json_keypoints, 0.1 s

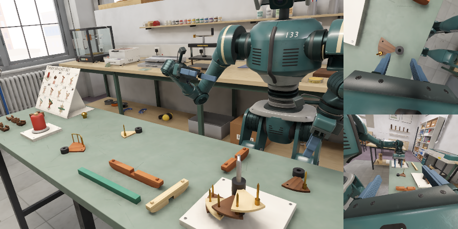R 324 -194 275, 17 98 -7, 92 -13 36, 110. L 387 210 100, 3 -29 -96, -99 -11 0, 54. Base. Camera 1152 349 498, -70 -62 -35, -63 77 -8
{"right": {"points": [304.4, -312.2, 284.0, 264.4, -185.7, 251.9, 384.5, -202.7, 298.7]}, "left": {"points": [382.9, 244.5, 214.4, 350.4, 205.3, 99.6, 423.8, 213.8, 99.7]}, "base": [0.0, 0.0, 0.000]}

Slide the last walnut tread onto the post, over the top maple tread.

{"right": {"points": [304.5, -312.2, 283.9, 264.4, -185.7, 251.9, 384.6, -202.7, 298.6]}, "left": {"points": [386.8, 237.7, 187.4, 353.5, 197.8, 73.1, 427.0, 205.5, 72.9]}, "base": [0.0, 0.2, 0.000]}
